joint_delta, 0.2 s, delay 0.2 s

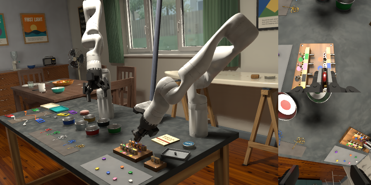R joints 18 3 -21 126 -3 26 159, 355 -76 229, 30 30 -91, -30 93 21, 85. L joints -49 60 -60 120 16 33 90, 385 201 79, -13 -65 -75, -98 19 0, 6. Camera 1246 913 511, -76 -61 -20, -61 79 -8

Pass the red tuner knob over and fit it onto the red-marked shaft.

L504502506500503495499518
